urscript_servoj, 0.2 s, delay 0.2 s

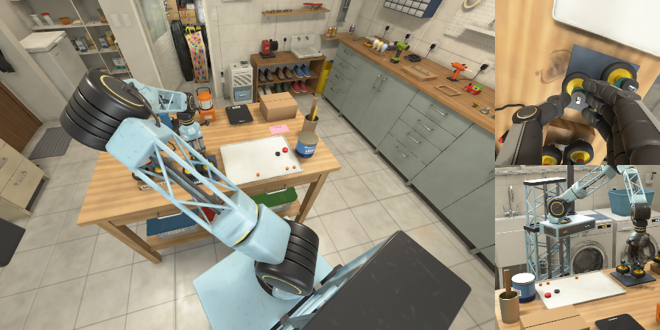R joints -35 51 -54 98 49 58 148, 753 -18 995, 0 0 -100, -99 10 0, 26, tips 0 -24 176, 30 17 178, 0 25 179, -30 20 177. Torso joints 563. Camera 4 160 1710, 54 -37 -76, -56 -83 0
servoj([-0.6071, 0.8940, -0.9473, 1.7085, 0.8544, 1.0046, 2.5823])
rq_move(212)
set_thumb([0.000, -0.024, 0.176])
set_index([0.030, 0.017, 0.178])
set_middle([0.000, 0.025, 0.179])
set_ring([-0.030, 0.020, 0.177])
set_torso([0.563])

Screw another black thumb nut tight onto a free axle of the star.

servoj([-0.5651, 0.8387, -0.8701, 1.7026, 0.7614, 0.9756, 2.2355])
rq_move(194)
set_thumb([0.000, -0.030, 0.176])
set_index([0.030, 0.026, 0.178])
set_middle([0.000, 0.031, 0.179])
set_ring([-0.030, 0.028, 0.177])
